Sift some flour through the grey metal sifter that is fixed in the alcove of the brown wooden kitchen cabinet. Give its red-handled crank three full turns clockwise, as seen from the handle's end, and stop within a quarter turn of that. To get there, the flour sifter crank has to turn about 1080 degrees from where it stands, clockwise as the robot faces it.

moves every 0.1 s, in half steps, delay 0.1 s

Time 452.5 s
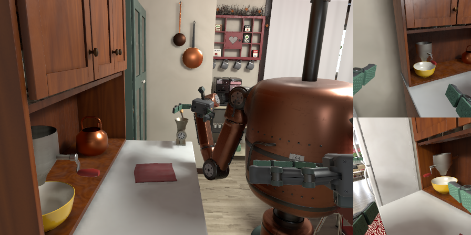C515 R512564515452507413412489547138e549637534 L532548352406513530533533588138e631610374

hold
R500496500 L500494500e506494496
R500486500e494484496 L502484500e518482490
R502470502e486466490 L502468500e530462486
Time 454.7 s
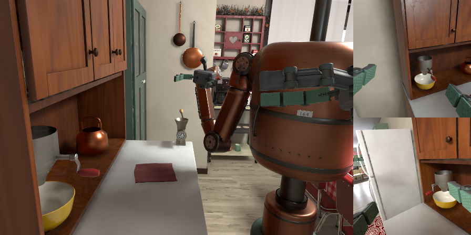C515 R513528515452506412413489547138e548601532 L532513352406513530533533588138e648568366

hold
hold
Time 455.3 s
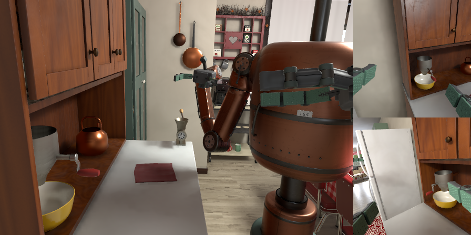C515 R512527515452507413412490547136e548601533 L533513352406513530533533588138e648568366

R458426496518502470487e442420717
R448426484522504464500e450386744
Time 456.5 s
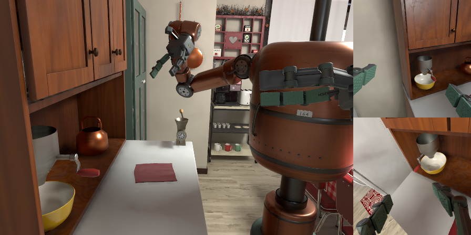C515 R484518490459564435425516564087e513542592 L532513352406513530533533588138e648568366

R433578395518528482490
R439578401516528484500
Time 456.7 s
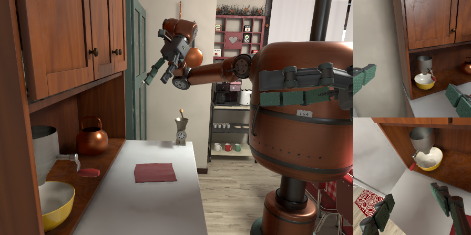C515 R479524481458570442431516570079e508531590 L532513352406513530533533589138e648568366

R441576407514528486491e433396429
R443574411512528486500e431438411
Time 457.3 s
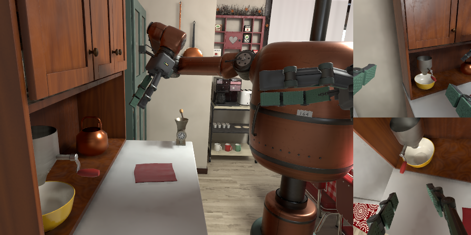C515 R465542461456581461451515586062e492515572 L532513353406513530533533588138e648568366

R443586393508536488500
R443588393506538488500
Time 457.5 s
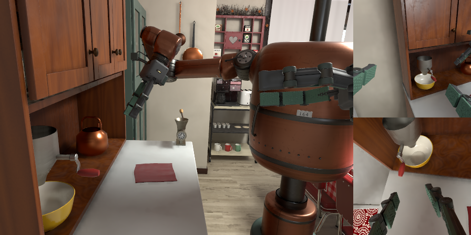C515 R460548453456583467459514590060e487520560 L532513352406513530533533589138e648568366

R441588393506542488500
R441584397504542488500
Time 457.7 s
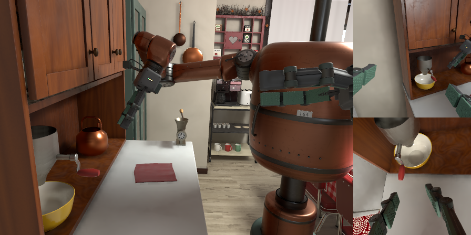C515 R456555445456585473469514594060e484525549 L532513352406513530533533589138e648568366

R443576403502542490500
R451566416500538492500
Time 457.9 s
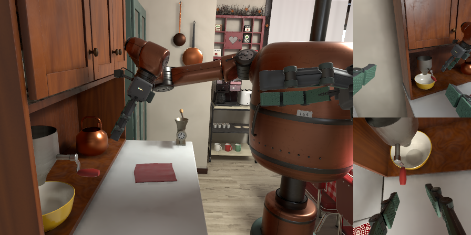C515 R451562438456587479481513597060e482528537 L532513352406513530533533589138e648568366

R459552432498534494500
R472536450498524496500
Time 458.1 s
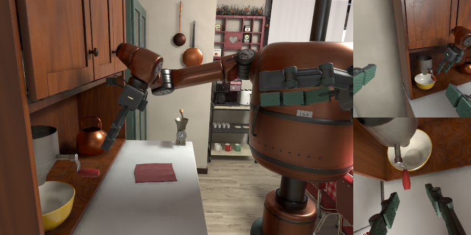C515 R447567432456589484491513599060e482531528 L532513352406513530533533589138e648568366

R484520468498516498500
hold
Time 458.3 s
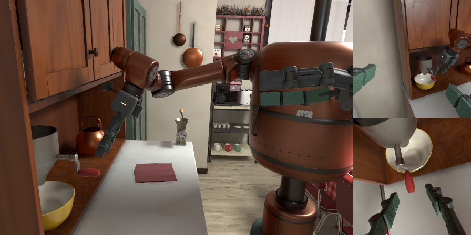C515 R444570428457589487499514599060e482532522 L532513352406513530533533588138e648568366

hold
hold
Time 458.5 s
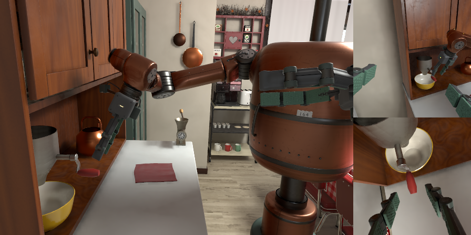C515 R444571427456589488501514599060e483533519 L532513352406513530533533588138e648568366

hold
hold
hold
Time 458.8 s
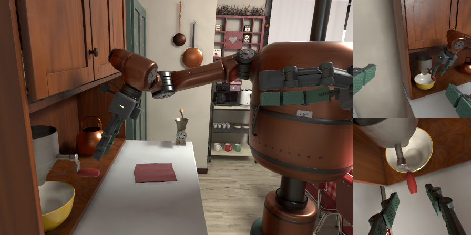C515 R444571427456589488501514599060e483533519 L532513352406513530533533588138e648568366

R490528496500500502496
R478558492500500504492
R466590486500500506500
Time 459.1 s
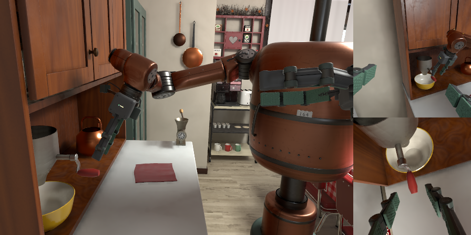C515 R444571426456589488501514599060e483533519 L532513352406513530533533588138e648568366

R460604484500500506491
R460600486
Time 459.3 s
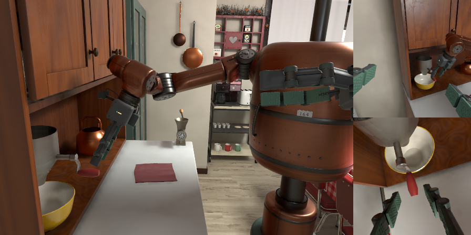C515 R441577425455589488501514599051e483535518 L532513352406513530533533588138e648568366

R464586488500500504490
R472562492
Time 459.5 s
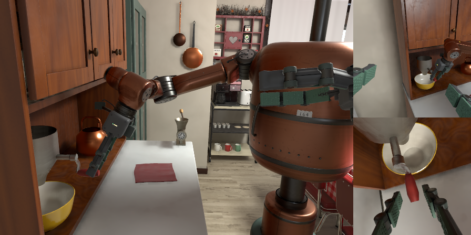C515 R438585424454588488501514599047e484538517 L532513352406513530533533588138e648568366

R482542494498500502477
R488524496
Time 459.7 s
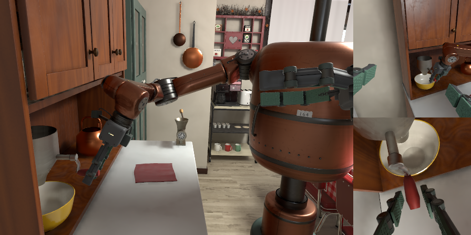C515 R435591423453588488501514599038e485540516 L532513352406513530533533588138e648568366

hold
hold
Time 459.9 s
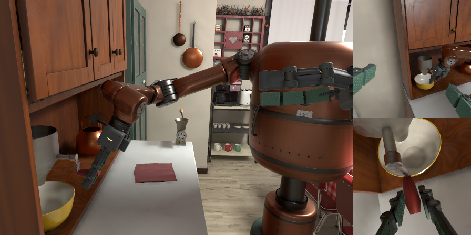C515 R434593423453587488501514599027e486541516 L532513352406513530533533588138e648568366

R498502500
hold
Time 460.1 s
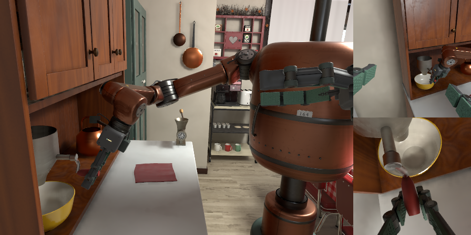C515 R434594423453587487501515599023e486542516 L533513352406513530533533588138e648568366

hold
R498502484
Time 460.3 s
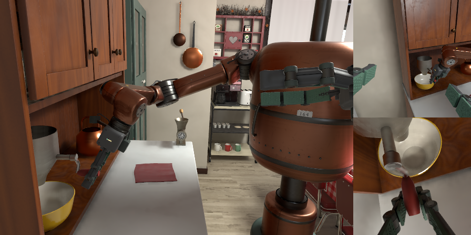C515 R434594423453587487501515599022e486542516 L533513352406513530533533588138e648568366

R498498466
R497482444
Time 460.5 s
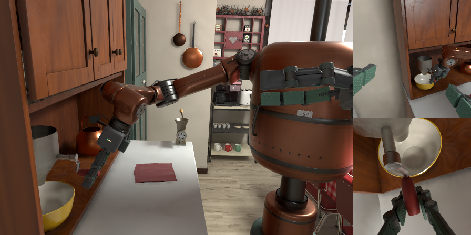C515 R434594423453587487501515599022e486542516 L533513352406513530533533588138e648568366

R497460432
R499426436502500500507
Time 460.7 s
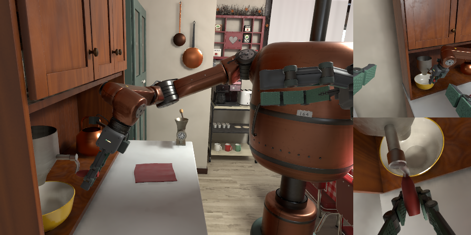C515 R434594420453587487501515599022e486542513 L533513353406513530533533588138e648568366

R502392452e495452446
R502370482
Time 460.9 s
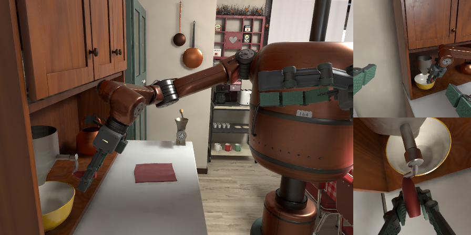C515 R433591415453587488501515599022e486540508 L532513352406513530533533588138e648568366

R502358514500500500506
R502370548
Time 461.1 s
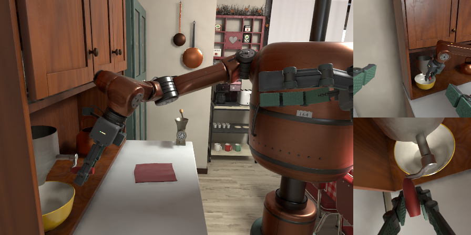C515 R434582412453588488501514599023e486536504 L532513352406513530533533589138e648568366

R503390578
R503422596
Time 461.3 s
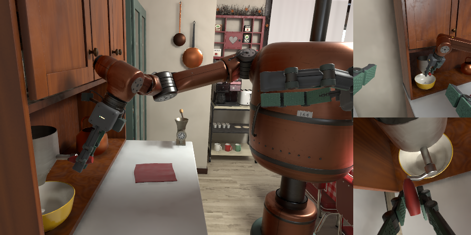C515 R434572413453588488501514599024e484531505 L532513352406513530533533589138e648568366

R503456604 L502498504
R503502600
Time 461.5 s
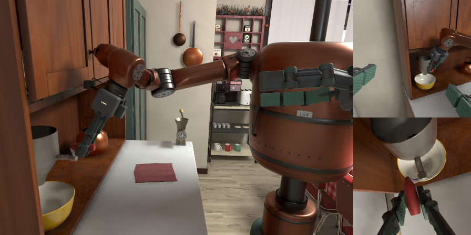C515 R434565419453588487501515599024e482529511 L532513352406513530533533588138e648568366

R501544590
R501586570504500500500 L502498502
